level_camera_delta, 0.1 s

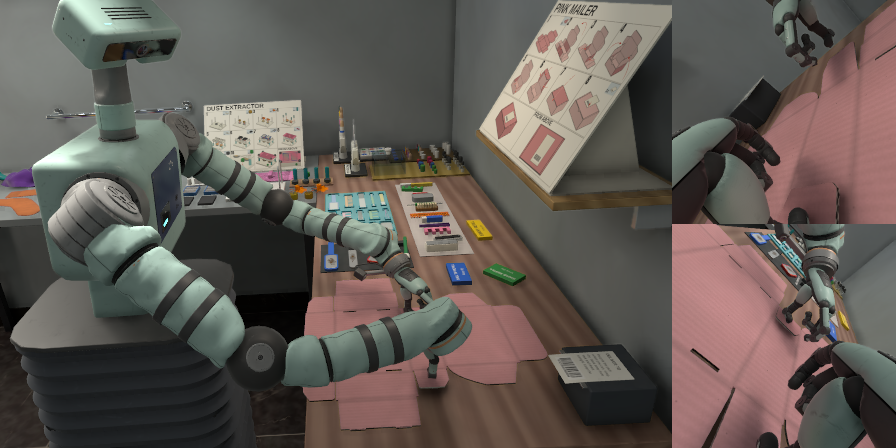R 142 653 834, 2 99 13, 13 -13 98, 29, tips 13 11 90, 13 68 92, 5 37 63. L 154 675 1014, 22 94 -26, -59 34 73, 28, tips 13 -12 90, 13 -68 91, 5 -37 62. Base. Camera 688, -2 40 92, 100 6 0

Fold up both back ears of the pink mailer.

R501516470510500499499t500500500i500500500m500500500 L500502500500500500501t500500500i500500500m500500500 B500500500
